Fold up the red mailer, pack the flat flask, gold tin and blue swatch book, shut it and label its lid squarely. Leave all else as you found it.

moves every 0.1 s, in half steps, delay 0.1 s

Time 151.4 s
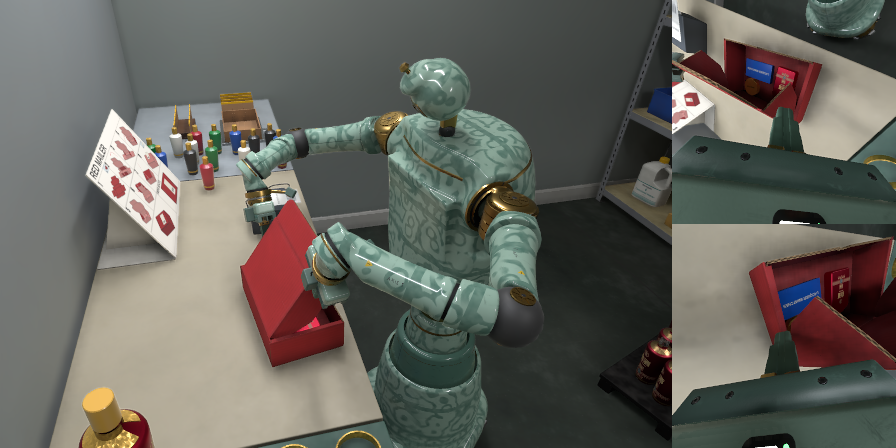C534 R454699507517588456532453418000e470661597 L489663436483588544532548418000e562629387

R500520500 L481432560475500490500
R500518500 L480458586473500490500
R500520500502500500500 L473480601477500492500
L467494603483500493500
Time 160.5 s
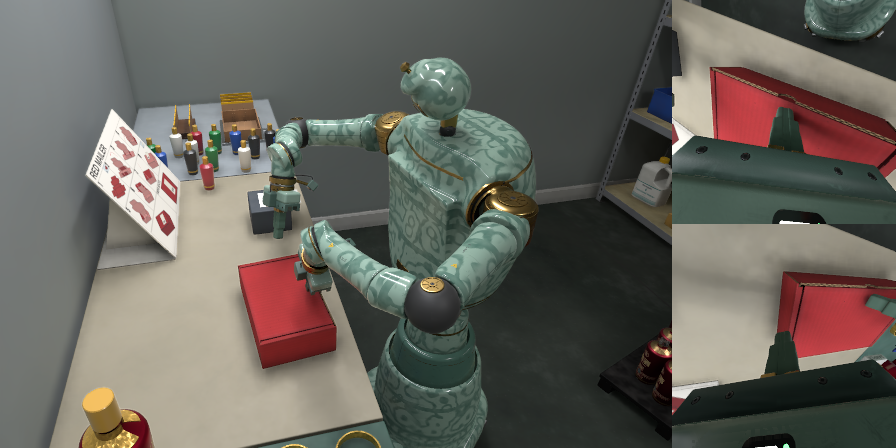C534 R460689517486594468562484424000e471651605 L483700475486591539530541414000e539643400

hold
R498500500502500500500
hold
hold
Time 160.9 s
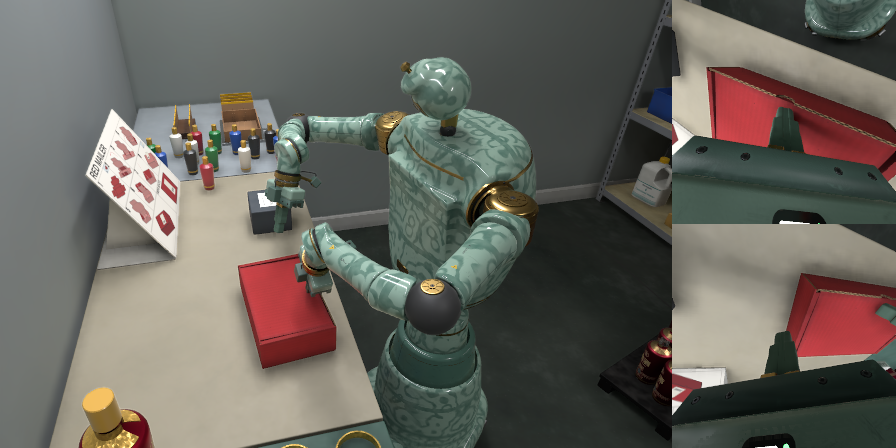C534 R460688520482594472565490425000e472650606 L483700475486591539530541414000e539643400

hold
hold
R498500500
R496500498
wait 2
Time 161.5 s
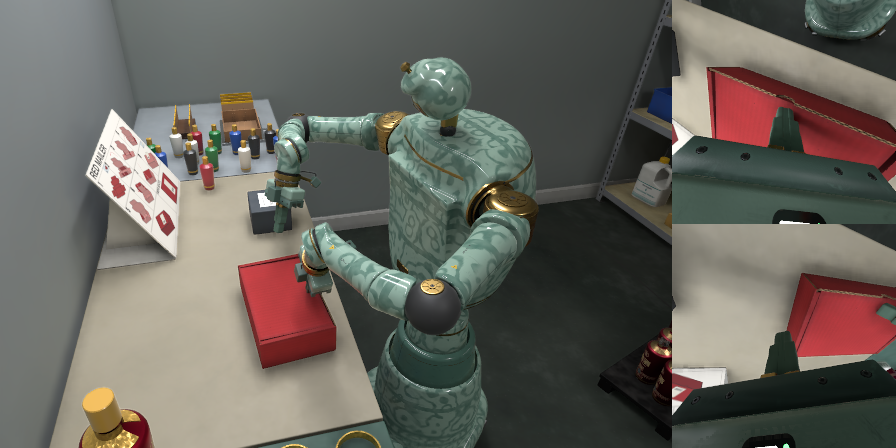C534 R460688520482594472565490425000e471650605 L483700475485591539530541414000e539643400

R500500500
hold
R500496500 L502508500
R500486502e504484502 L502498500e500496504
R500470502e506462503 L502482500e505480506
R502454500e508446503 L502460502e507462507
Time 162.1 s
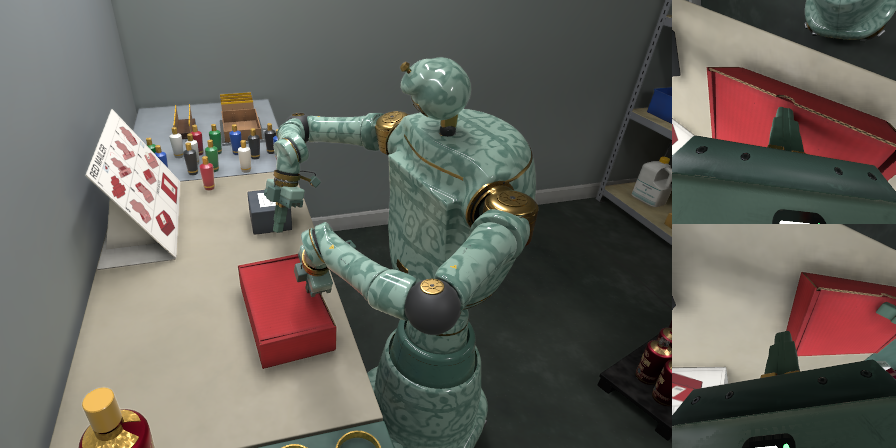C534 R459686520482594472565490425000e472647606 L483699475486591538531541414000e539641400

R504446500e508440501 L502444502e507452507
R502444500e508438501 L500442502e507448507
R500448500e508442501 L500450500e507452507
R500454500e508448501 L500456500e507456505
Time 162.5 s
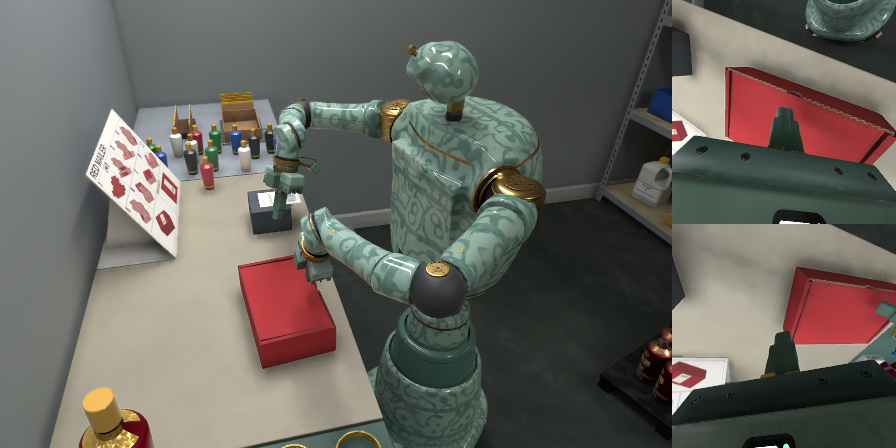C534 R460675520482594472565490425000e474634606 L483688475486591538531541414000e541631402

R502458500e508452501 L500456500e507456505
R502458500e506452501 L502456502e507456505
R500458500e506454501 L502458500e507460505
R500458500e506454501 L500460500e507460505
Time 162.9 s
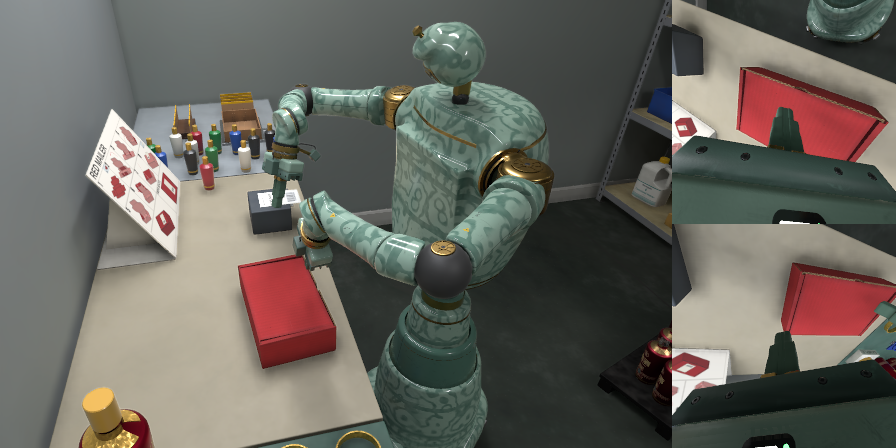C534 R460666520482594472565490425000e475624606 L484679475486591538531541414000e542622403

R502458500e506452501 L500458500e507460505
R502458500e506450499 L500456500e507458505
R500466500e506454499 L500466500e507464505
R500478500e504468500 L500480500
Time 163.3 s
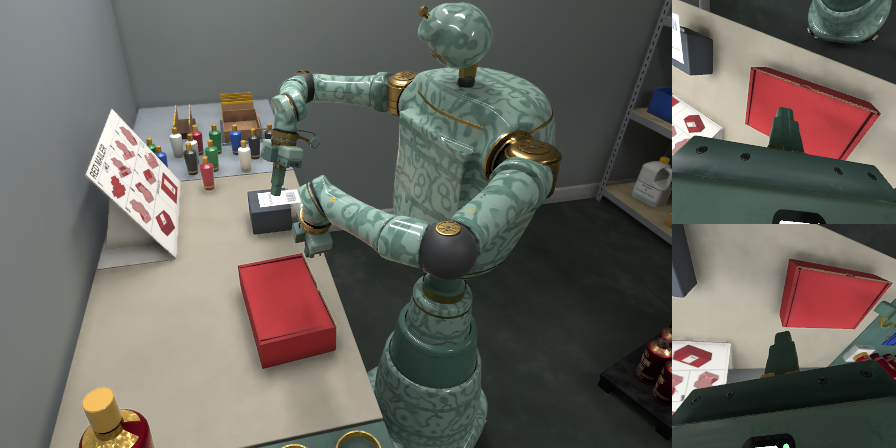C534 R460658520482594472565490425000e476614606 L483671475486591538531541414000e543614404

R500492500
hold
hold
hold
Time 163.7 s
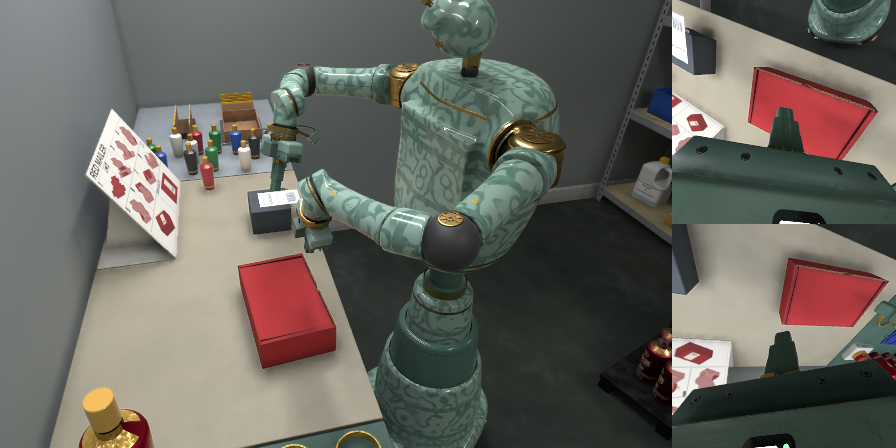C534 R459656520482594472565489425000e476612606 L483670475486591538531541414000e543613405

hold
R506510524507494513524 L480516478502500502500
R512524545514488525500 L456534456506500501500
R513530555517484531500 L447544445508500501500
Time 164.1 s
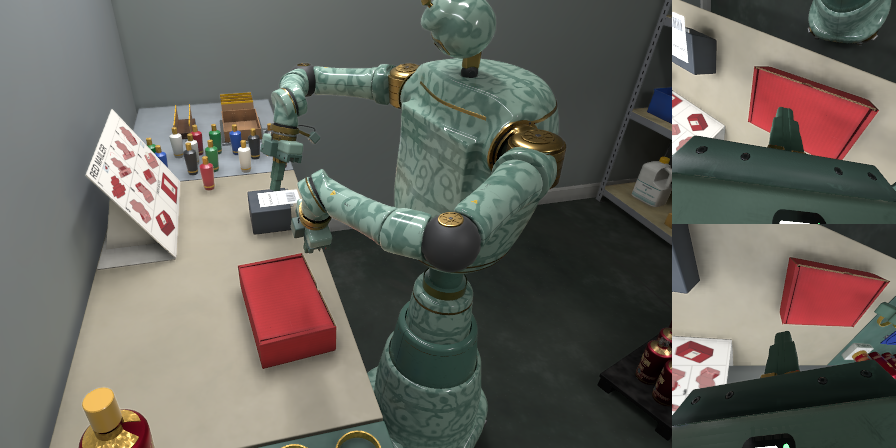C534 R461658524475594475568499427024e478613609 L479673470486590540530543415000e544616405

R509528553517484531500 L447544443506502503500
R505530550517486531500 L447544445506502503500
R500532546517486531500 L447544445506500503500
R494534543517486533500 L445544443506500503500
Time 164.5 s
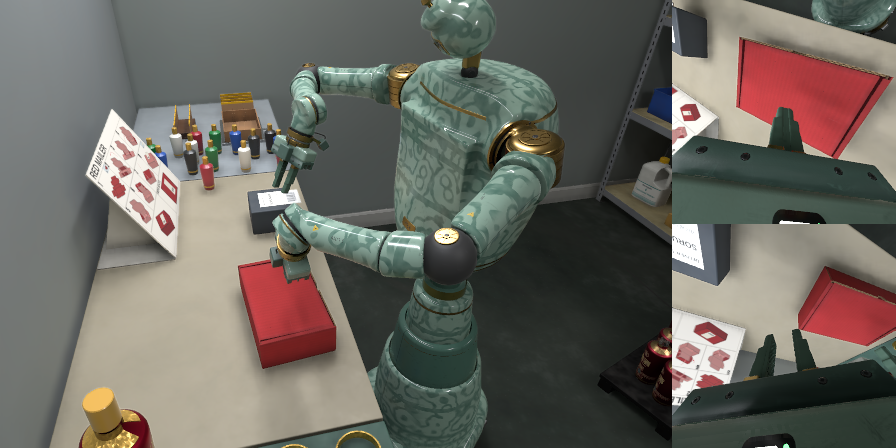C534 R462664534459590482573520435024e482616616 L469681460485588545529547417000e543624407

R491534539517486533500 L449542448504500504500
R489540537517486531500 L469526467
R489544535517486531500 L489510487500500502500
R491546537517486531500
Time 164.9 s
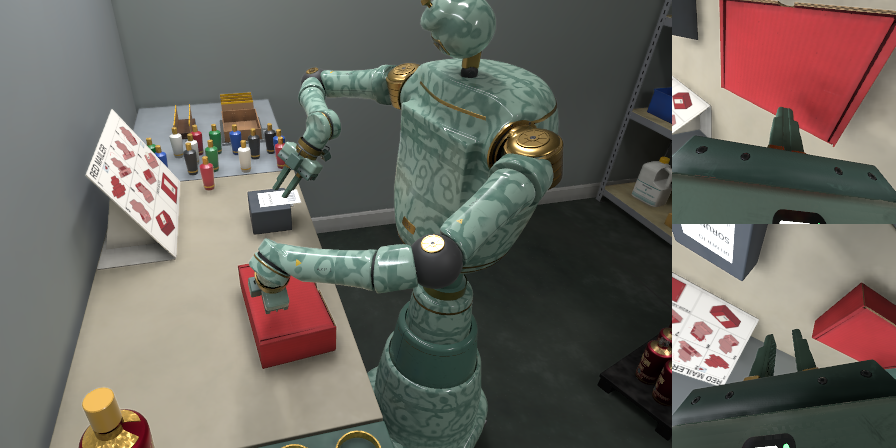C534 R459672542442580487572544447024e486622621 L461688451484586548528550418000e540628412

R495546539517486533500
R502546546517486531500
R513544551517486531500
R523538558517486533500
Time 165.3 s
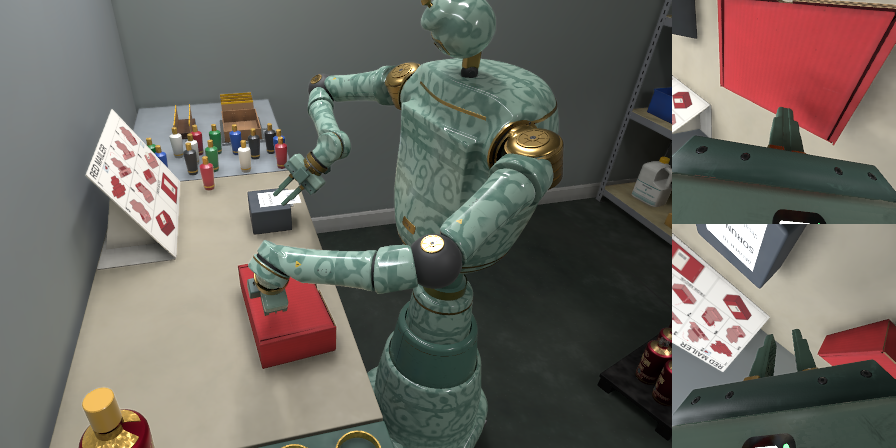C534 R459682551426567490565566462024e493627626 L461688451484587548528550418000e540628412

R532532561517486533500
R538518567515486531500
R545506572515486531500
R547496574517486533500
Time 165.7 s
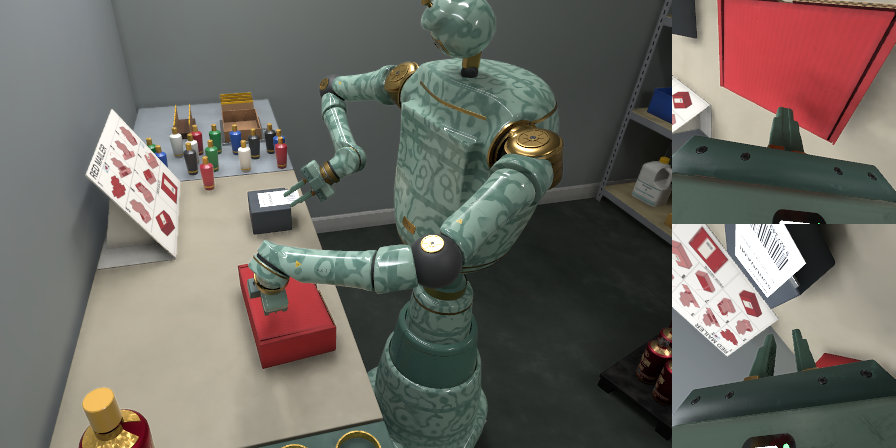C534 R466688565414550488552583477024e502627635 L461688451484587547528550418000e540628412

R545494570517486533500
R538496567517486533500
R534500561517486533500
R527502556517486531500
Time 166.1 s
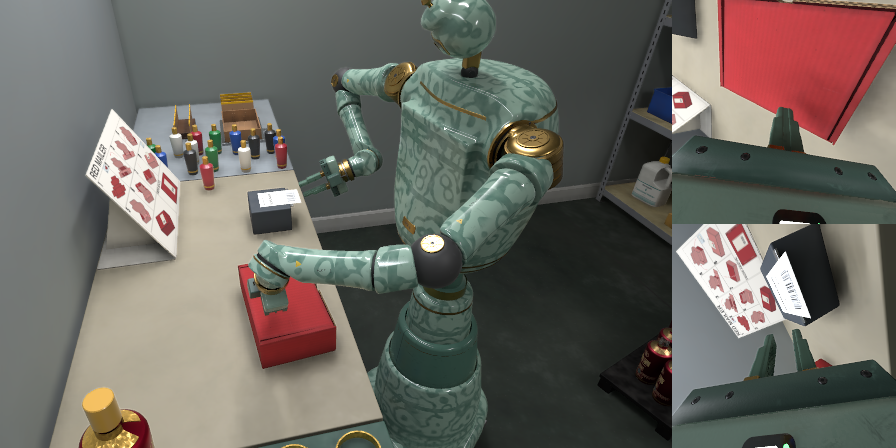C534 R475687579407532484533594493024e510624641 L461688451484587547528550418000e540628412

R524504548514488527500
R515502531510492519500
R507500515505496510500
hold
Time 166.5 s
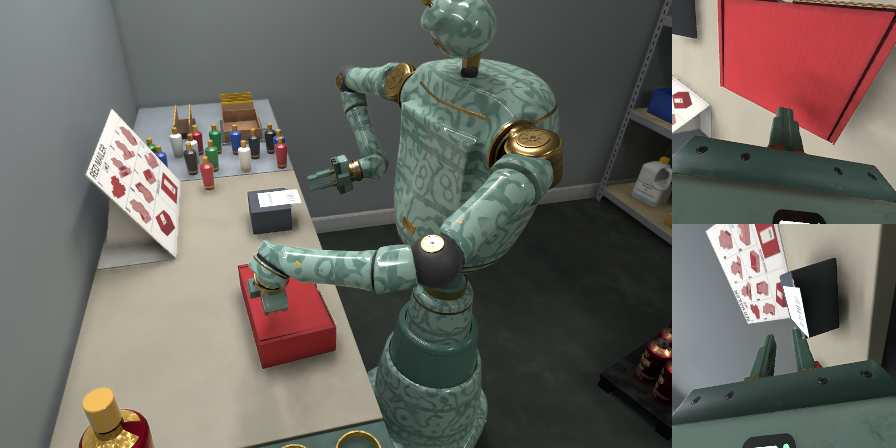C534 R479688588404518478517598504024e512624642 L461688451484587547528550418000e540628412

hold
hold
R490520501e485514487
R478542500
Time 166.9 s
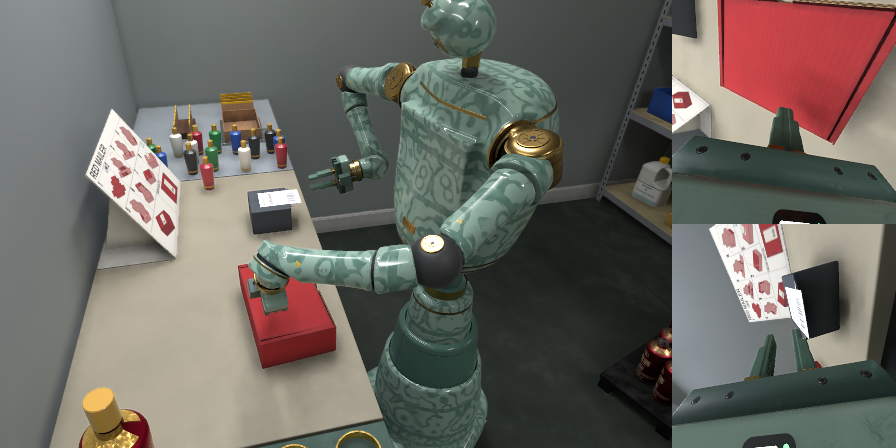C534 R479689588404518478517598504024e511624641 L461688451484587547528550418000e540628412

R472550501
R472544501
R474528498
R476512496
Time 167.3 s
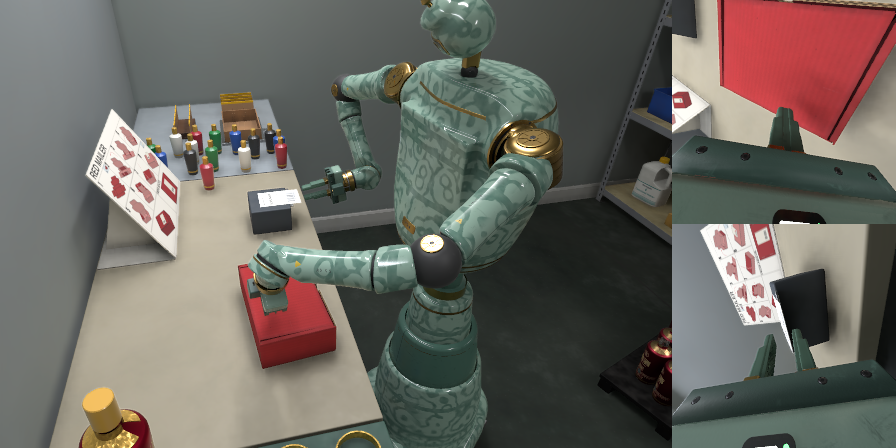C534 R472698588404517478517599504024e508630637 L461688451484587547528550418000e540628412

R475502494
R475498494
R484498497
hold
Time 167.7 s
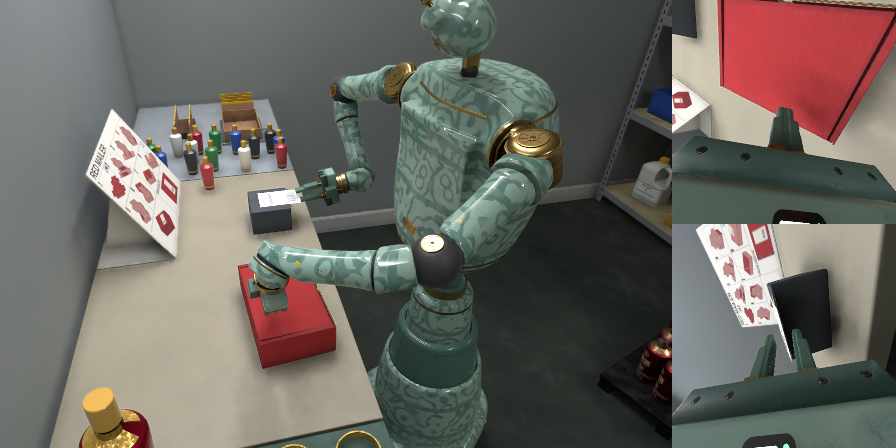C534 R468699587404517478517598504024e507630637 L461688451484587547528550418000e540628412

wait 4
R502500500
hold
hold
hold
R502498500500500500476
hold
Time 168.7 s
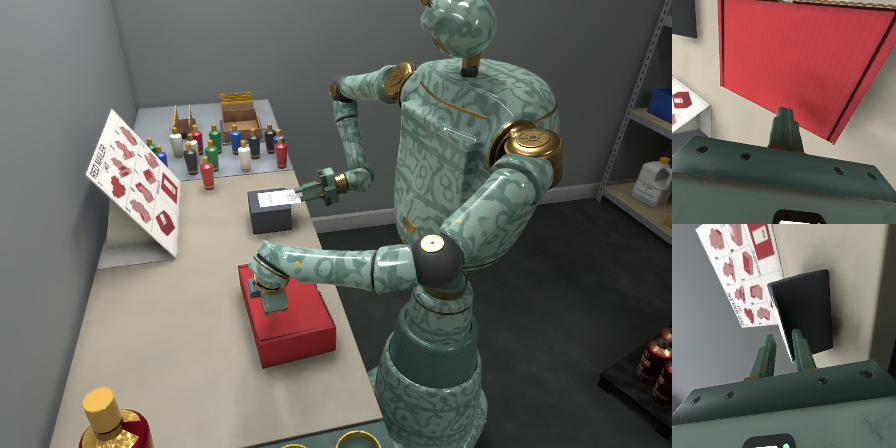C534 R468699587404518478517598504024e507630637 L461688451484587547528550418000e540628412

hold
hold
R502490500
R504462502
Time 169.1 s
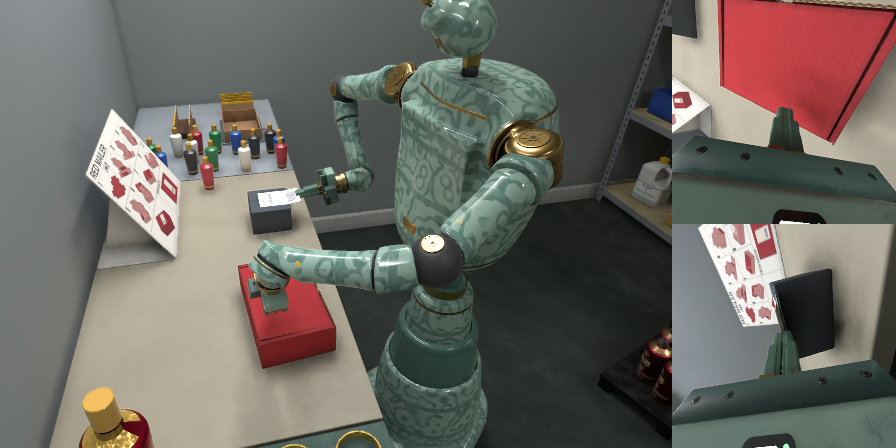C534 R468698587404516478516599505000e507629637 L461688451484587547528550418000e540628412

R504436502
R506426501
R505426493
R505430484500500502500
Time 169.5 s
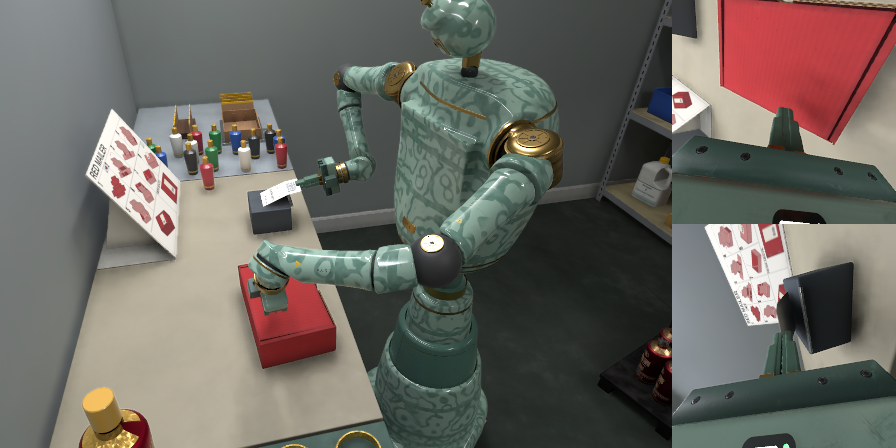C534 R469685587404518479517598504000e512618643 L461688451484587547528550418000e540628412

R504446457
R507472423500498502500
R509490397498496500500e440564453
R506498389
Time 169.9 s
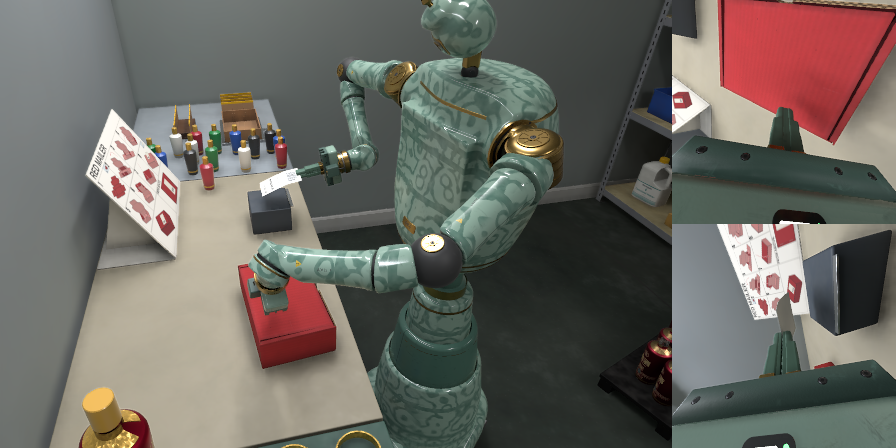C534 R470677576404517478517598505000e508623640 L461688451484587547528550418000e540628412

R506500387500496502500
R510502391
R510500393500498500500
R510500391500498500500e466576411
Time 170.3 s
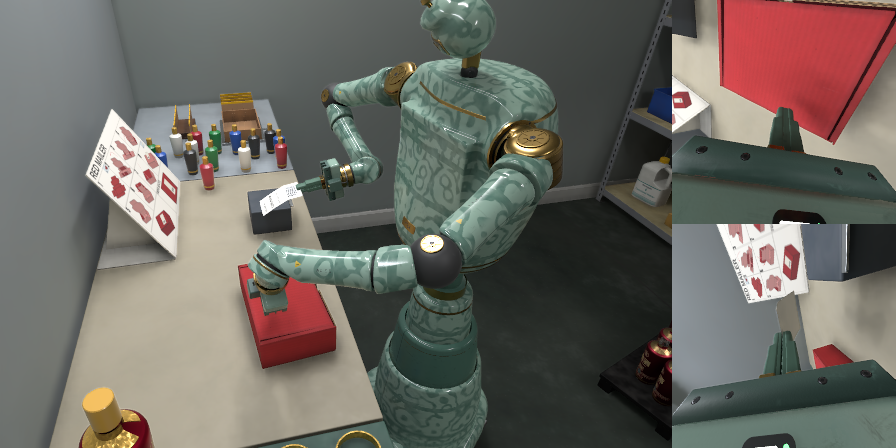C534 R471677552404517476516599505000e497641623 L461688451484587547528550418000e540628412

R508500391500496500500e471568406
R508500387e479564401
R508500389500496500500e487558401
R510500391e493550400
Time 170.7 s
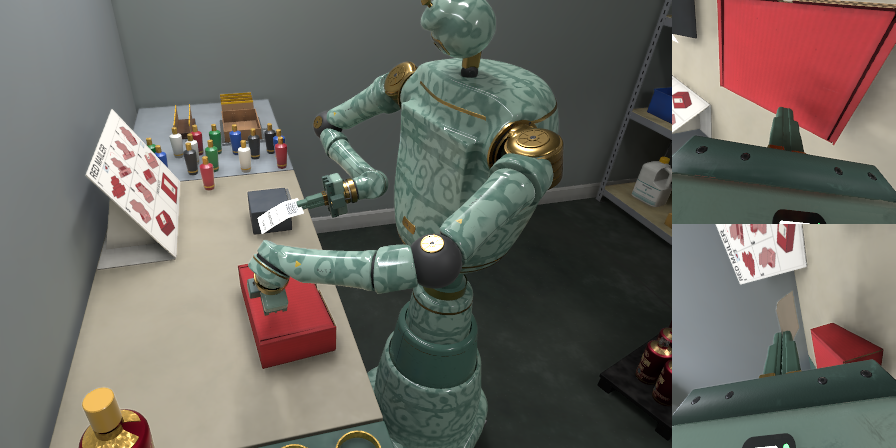C534 R473678529405517475516599505000e493654603 L461688451484587547528550418000e540628412

R510500391500496500500e497542398
R508500391e499532400
R508500389498496500500e501526398
R508500389500496500500e505518397
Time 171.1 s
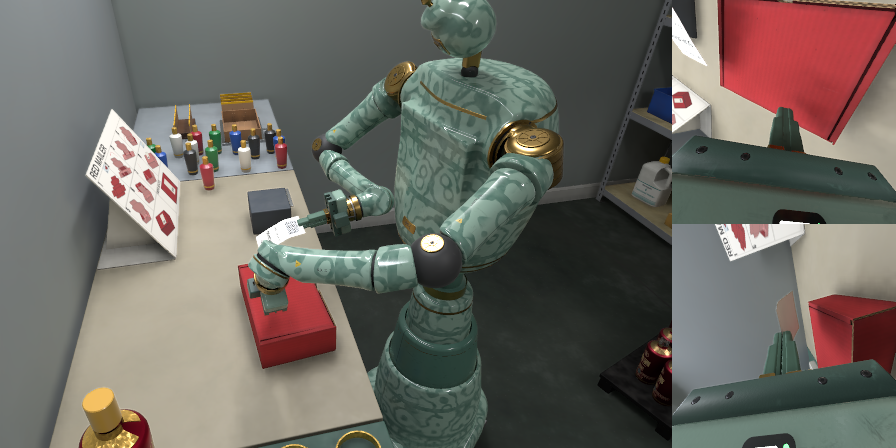C534 R475678506405517473516599505000e493662582 L461688451484587547528550418000e540628412

R508500393500496500500e507510401
R509500397500496500500e508502407
R507500421e508496429
R504500455
